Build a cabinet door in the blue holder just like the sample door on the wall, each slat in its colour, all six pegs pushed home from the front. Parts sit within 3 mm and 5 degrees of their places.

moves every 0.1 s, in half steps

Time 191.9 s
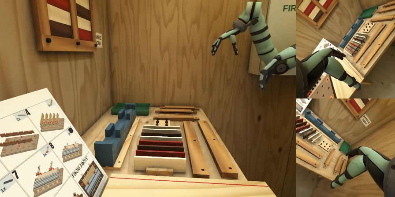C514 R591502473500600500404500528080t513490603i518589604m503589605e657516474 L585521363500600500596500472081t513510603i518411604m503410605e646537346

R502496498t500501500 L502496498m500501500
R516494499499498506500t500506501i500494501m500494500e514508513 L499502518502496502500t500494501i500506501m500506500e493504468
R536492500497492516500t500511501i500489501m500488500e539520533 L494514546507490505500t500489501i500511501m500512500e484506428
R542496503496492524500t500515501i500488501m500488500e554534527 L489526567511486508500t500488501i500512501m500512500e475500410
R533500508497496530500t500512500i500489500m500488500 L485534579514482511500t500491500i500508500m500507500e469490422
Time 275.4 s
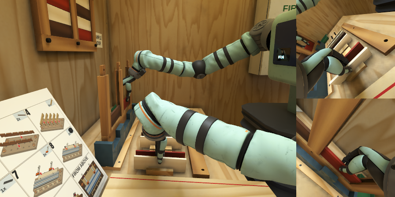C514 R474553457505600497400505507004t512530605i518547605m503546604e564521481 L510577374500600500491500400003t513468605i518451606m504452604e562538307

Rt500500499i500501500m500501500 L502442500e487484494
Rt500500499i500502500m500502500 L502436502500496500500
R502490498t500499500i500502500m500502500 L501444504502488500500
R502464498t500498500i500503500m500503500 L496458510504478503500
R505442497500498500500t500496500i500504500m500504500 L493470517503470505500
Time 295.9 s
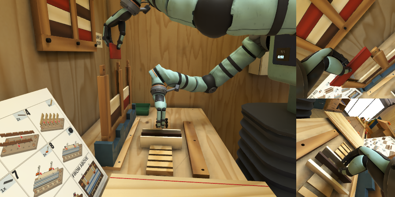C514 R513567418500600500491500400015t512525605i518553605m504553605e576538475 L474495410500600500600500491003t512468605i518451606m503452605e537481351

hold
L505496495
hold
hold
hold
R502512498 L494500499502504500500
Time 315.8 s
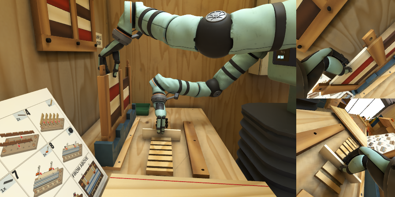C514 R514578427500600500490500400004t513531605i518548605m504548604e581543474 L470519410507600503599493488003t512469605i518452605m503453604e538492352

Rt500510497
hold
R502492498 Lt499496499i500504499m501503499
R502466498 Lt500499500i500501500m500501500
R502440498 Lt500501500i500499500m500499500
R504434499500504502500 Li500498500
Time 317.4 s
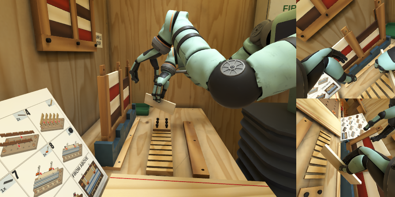C514 R512546434487599505435495424003t513531605i518548605m504547604e585539485 L501525411502598520599502483052t512493605i517429606m504428606e542515335

R486438522499536506500e483482507 L583572500511502498500
R482434523497536504500e474476508 L582574498511500498500
R480432523495536503500 L580574497511500498500
R476430524495536503500 L578576497511500496500
R471428528496536501500 L576576497511498496500
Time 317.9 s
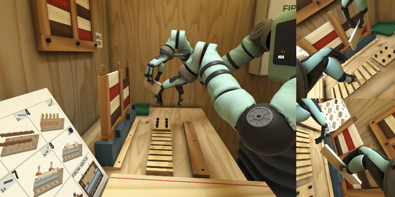C514 R506528441486599506413491451003t513531605i518548605m504547604e578531487 L523546411503595530599502484053t512494605i517428606m504428606e554534327

R469426527494536499500 L574578496513498496500
R467424527494536499500e456448499 L572578494515498496500e555546461
R463426528494536497500 L571580490517496497500e556540457
R459428527493536495500 L565578487517496495500e558536455
R457430529493536493500 L549570488513496494500e549524464
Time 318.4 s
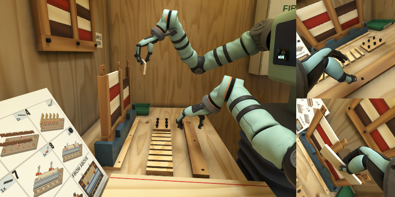C514 R495508450492600503401493484003t513531605i518548605m504547604e566516488 L541568410505590543599501487053t512494605i517428606m504428606e570547317

R455434527495534491500 L528554491511496498500e531512473
R451442526495532491500 L513530494506498499500e515504484
R449450524495530491500 Le503502494
R451464516497520495500
R456480511500508500500
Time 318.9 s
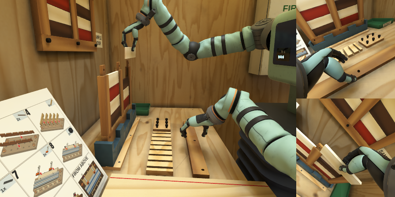C514 R481496456501600499400501510003t513531605i518548605m504547604e555499482 L544574409505588547599500489053t512494605i517428606m504428606e575549313

R475488506
R494494499502500502500
hold
hold
hold
R502498498
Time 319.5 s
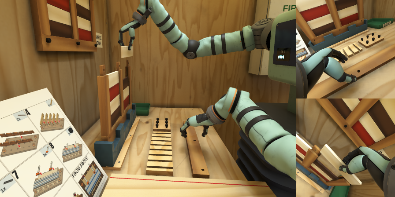C514 R479495457500600500400500510003t513531605i518548605m504547604e554497480 L544574409505588547599500489053t512494605i517428606m504428606e575549313

R502498498 L500498500
R502498498 L498498500
L500498500
hold
hold
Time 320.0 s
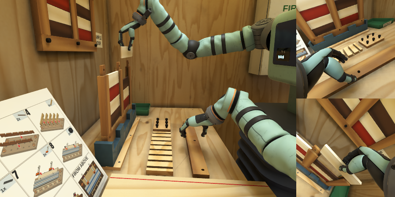C514 R479495457500600500400500510003t513531605i518548605m504547604e554497480 L543574409505588547599500489053t512494605i517428606m504428606e574549313

R492500501499494496500 L504514499
R482504501495490493500 L504530499
R482504501495490493500 L502534498500502500500
R487504502497492495500 L502532498
R494508499498496498500 L502526498
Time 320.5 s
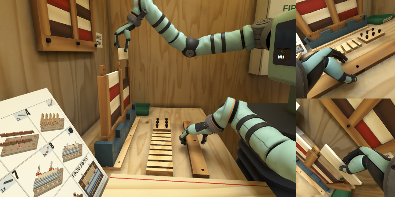C514 R474498457506600497400506502003t513531605i518548605m504547604e552494478 L544583409506588547599500488053t512494605i517428606m504428606e576549312

R500510498 L502518498
R502514498 L504508499
R502518498
R502524498
R502526498 L500498500
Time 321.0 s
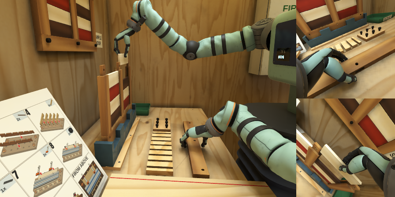C514 R474504457506600497400506502003t513531605i518548605m504547604e553498478 L544585409506588547599500488053t512494605i517428606m504428606e577550312

R502522498
R504518499
R504520499
R502524500
R502534498
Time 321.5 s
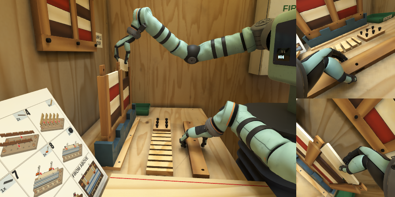C514 R474511457506600497400506502003t513531605i518548605m504547604e555502479 L544585409506588547599500488053t512494605i517428606m504428606e577550312

R502542498 L502498498
R502536498
R502524498
R504510499
R504502499
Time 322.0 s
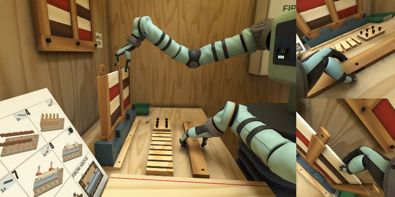C514 R474519457506600497400506502003t513531605i518548605m504547604e557508480 L544585409506588547599500488053t512494605i517428606m504428606e577550312

hold
hold
Lt500495500i500504500m500505500
hold
Li500504500m500505500
Lt500496500i500505500m500505500
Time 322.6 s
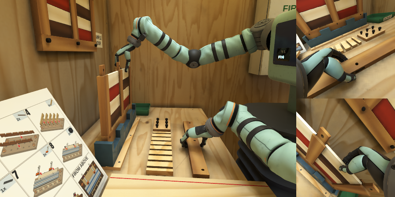C514 R474519457506600497400506502003t513531605i518548605m504547603e557508480 L544585409506588547599500488044t512489605i517432606m504432606e577550312

Lt500496500m500501500
Lt501500500i500501500
Lt501488499i500507499m500505499
Lt502476495i500516497m500510498
Lt503467489i500522494m500513496
hold
Lt503466489i499523494m500514496
Rt500503499i500498499m500498499 L502484498
R502498498t499500500i500499500m500499500 L502462498e488492500
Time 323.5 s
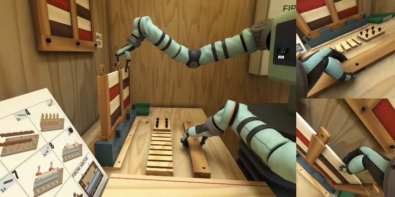C514 R474519457506600497400506502004t513530605i518548605m504547603e557508480 L544583409506588547599500488039t513487605i517436605m504435605e577550312

Rt500499500i500501500m500501500 L490442498e478486500
Rt500499500i500502500m500502500 L470430499501502504500e467480501
R502480500t500499500i500503500m500503500 L458430497506506513500e463474492
R502446502t500498500i500503500m500503500 L458434497512510522500e467472478
R504418513496502501500t500491499i500509500m500509501 L462434496515512529500e472472471
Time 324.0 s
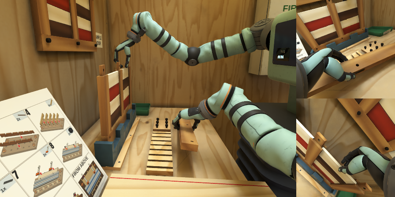C514 R474512458506600496400506502011t512528605i518552605m504550604e556505479 L534566409498586551598513483039t512487605i517436605m503435605e569544310

R506406534491506505500t500486499i500514500m500515501 L463434494517512531500e477472470
R510402550489508506500i500511500m500512501 L458432495517512533500e478472472
R512402559487508506500t500493500i500505501 L456430497517510533500e480472474
R511410555487506506500 L456430497517508531500e483474479
R509422542489506506500m499500500 L454428496517506531500e487478484
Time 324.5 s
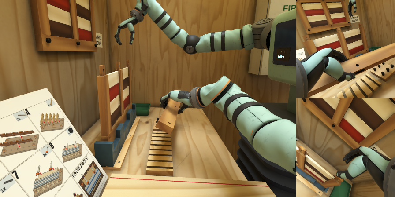C514 R476487471500599484400501508036t512515605i518563606m504564605e555491485 L521547409479573565587544478039t512487605i517436605m504435605e563537303

R508444526 L452426498519504534500e487484492
R505472509 L450426498519502534500
R502490500500500502500 L449424500517500533500
L451424502515498533500
L452426506514494535500
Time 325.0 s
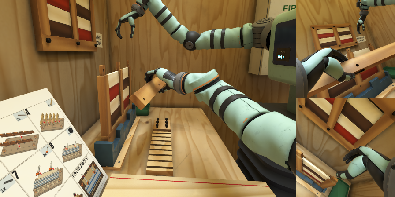C514 R476482474498598483400500509036t512514605i518563606m503563605e555486486 L506526409459553574568572486039t512487605i517436605m504435605e560534303

L452428508512492535500e492508535
L454432510510490534500e491508541
L457436515510488534500e493512552
L459440517508486534500
L460444520504484533500
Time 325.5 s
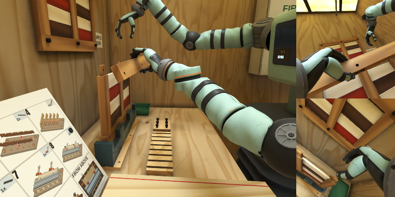C514 R476482474498598483400500509036t512514605i518563606m503563605e555486486 L492509414438530572542591498039t512487605i518436605m504435605e558536315

L464450522503482533500
L467456525503482533500e498506571
L471462529501482533500e493496566
R505496497 L476468534498482534500e486484560
L478474535497484532500
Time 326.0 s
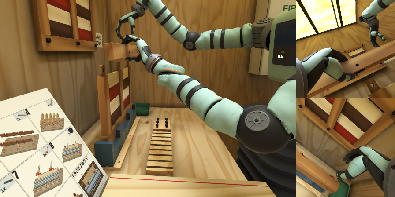C514 R476482474498598483400500510036t512514605i518563606m503563605e555487486 L482498422421508560512599501039t512487605i518436605m504435605e556536333

L482482532497486528500
L478490525497490520500
L465496512
L467500503
L484498497
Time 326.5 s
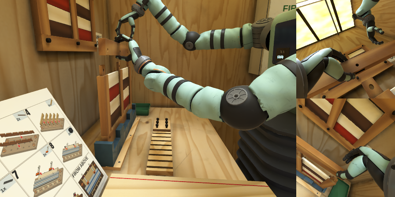C514 R476482474498598483400500509036t512514605i518563606m503563605e555487486 L473498427417500555500600500039t511487605i518436605m504435605e550528341

hold
hold
Lt506465488m500512497
hold
hold
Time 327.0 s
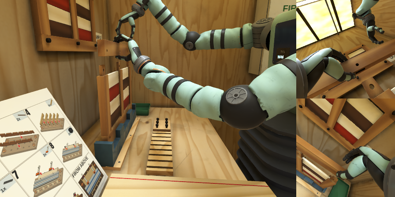C514 R476482474498598483400500509036t512514605i518563606m503563605e555487486 L473498427417501555500600499039t513487605i518436605m504436605e550527341

R505496497 L505494495
hold
L505494497502500502500
hold
hold
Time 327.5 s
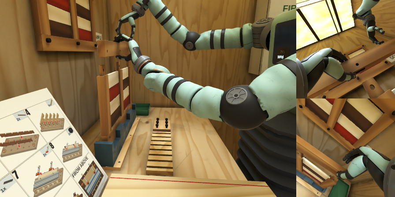C514 R476482474498598483400500509036t512514605i518563606m503563605e555487486 L474497427417500555500600500039t513487605i518436605m504436605e550527341

R497510493502496498500
R491526490502494498500
R492538488502496500500
R498542487 Lt503465488
R502538490500498500500
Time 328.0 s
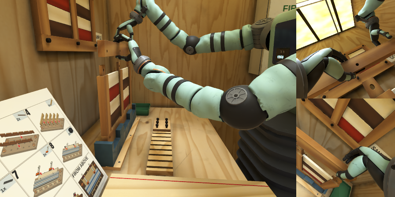C514 R474491472499599484400500506036t512514605i518563606m503563605e556492485 L473497427417500555500600500039t513487605i518436605m504436605e550527341

R503528492
R505512495
hold
hold
Rt501508500i500494500m500493501
Rt501512500i501494501m500494501
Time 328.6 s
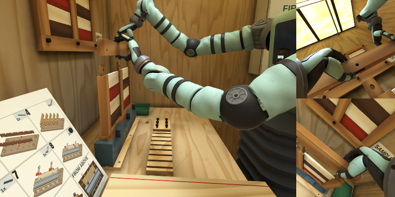C514 R474494472500599484400500506029t513518605i518560606m503560606e556495486 L473497427417500555500600500039t512487604i518436605m504436605e550528341

Rt501512500i501494500m500493500
Rt501513499i500492499m500492499
Rt502512499i500491499m500492499
Rt502515497i500492499m500492499
Rt502519495i500492499m501491498
Rt501519494i499490497
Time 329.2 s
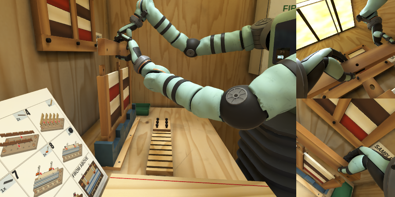C514 R474494472500599484400500506015t514527606i519555607m503555607e556495486 L473497427417500555500600500039t512487604i518436605m504435605e550527341

Rt500519494
Rt499520494
Rt499520494m500491497
hold
R505498497 L503496496
R509502495502504498500 L503502494502504498500
R513508496502508498500 L503510494503506496500
R511508496500506498500 L503510494502506498500
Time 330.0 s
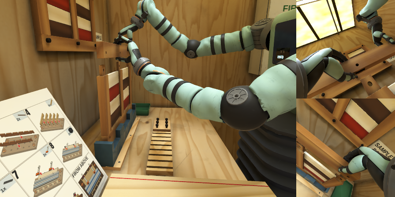C514 R475496471500599485400501509015t513528606i519555607m503555607e557496486 L473500426418501558501600501039t512487604i518436605m504435605e550528340

R509508497500504498500 L503508496500504498500
R507508497 L503508496500502500500
R504508499 L503508496
R502508498 L502506498
R504506499 L502504498
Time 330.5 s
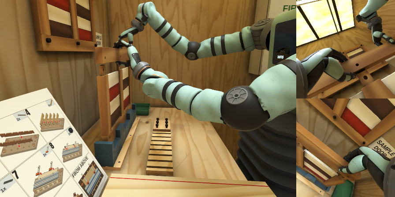C514 R476499471500599485401502510015t513528606i519555607m503555607e558498487 L473503427419501559501600501039t512487604i518436605m504435605e550528340

R505504497 L503504496
R503504496 L505504497
R503504496 L505502497
R505502497 L503502496
R505502497 L503502496
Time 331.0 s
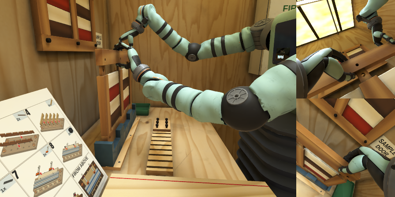C514 R476501471500599485401502510015t513528606i519555607m503555607e559500487 L473505427419501559501600500039t512487604i518436605m504435605e550528340

R502502498 L503504496
hold
R503496496
hold
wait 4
R503492496
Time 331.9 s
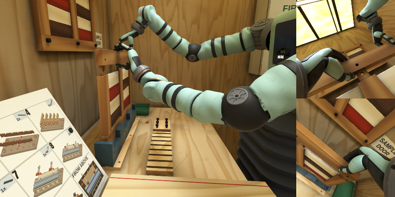C514 R476502471500599485401502510015t512528606i519555607m503555607e559500487 L473505427419501559501600500039t511486604i518435605m504434606e550528340

hold
hold
hold
R502488498 L503492496t506466489m500514497
R502480498 L503486496
R503478496 L503480496
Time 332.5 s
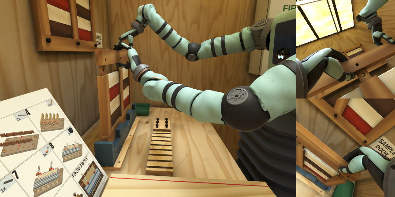C514 R476501471500599485401502510015t512528606i519555607m503555607e558499487 L473504427419501559501600500039t513486604i518435605m504435606e550528340

R503478496 L505478497
L505484497
hold
R504496499
hold
hold
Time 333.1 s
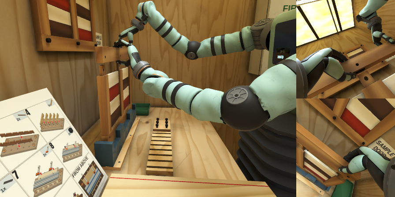C514 R476498471500599485401502510015t512528606i519555607m503555607e558497487 L473502426419501559501600500039t513487604i518436605m503435606e550528339

hold
hold
R505498497
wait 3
R503498496
R505500497 L503498496502500500500
R505502497502500502500 L503502496
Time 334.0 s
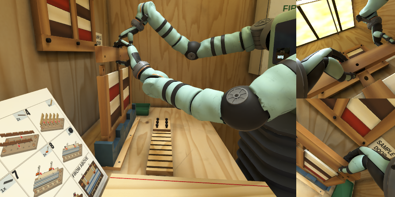C514 R476499471500599485401502510015t512528606i519555607m503555607e558498487 L473502426419501559501600501039t513487604i518436605m504435606e550528339

R503502496 L505502497
R503502496 L505502497
R505502497 L503502496
R505504497 L503502496
R502504498 L505502497
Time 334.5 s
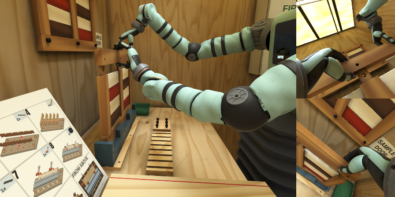C514 R476501471499599485401501511015t512528606i519555607m503555607e559500487 L473504426419500559501600501039t513487604i518436605m504435606e550528340

R502504498 L503504496
R502502498 L503504496
R503498496 L503502496
hold
hold
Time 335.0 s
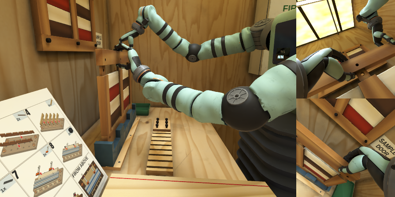C514 R476502471500599485401501511015t512528606i519555607m503555607e559501487 L474505426419500559501600501039t512486604i518435605m504435606e550528340

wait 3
R503492496
Lm501514496
hold
hold
R502486498 L503492496
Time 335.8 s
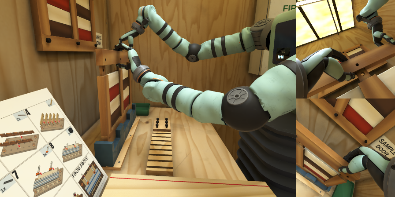C514 R476502471499599485401501511015t512528606i519555607m503555607e559500487 L473505426419500559501600501039t512486604i518435605m505435606e550528340

R502480498e491492490 L503486496
R503478496 L503482496
R503478496 L503480496
L505484497
L504490499
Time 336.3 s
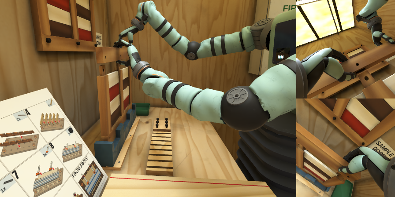C514 R476498471499599485401501511015t512528606i519555607m503555607e558498486 L473502426419500559501600501039t513487604i518436605m505435606e550528339

R505496497
hold
L503496496
R503500496 L503498496500502502500
R505502497500500502500 L503500496
R505504497 L503502496
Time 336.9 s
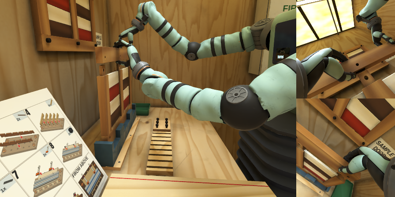C514 R476499471499599485401501511015t512528606i519555607m503555607e558499486 L473502426420500559500600500039t513487604i518436605m505435606e549527339

R505502497 L504502499
R505502497 L504502499
R503504496 L503502496
R503504496 L503502496
R503504496 L503502496
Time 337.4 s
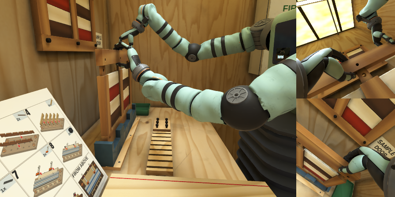C514 R476501471499599485401500511015t512528606i519555607m503555607e558500487 L473504426420500560500600500039t513487604i518436605m505435606e550527339

R503504496 L502504498
R505504497 L502502498
L505498497
hold
hold
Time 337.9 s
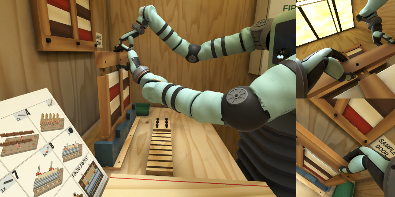C514 R476502471499599485401500511015t512528606i519555607m503555607e559501487 L473506426420500559500600500039t513487604i518436605m505435606e550528339

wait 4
R505498497
hold
hold
hold
L502498498t502482496i499512498m500507498
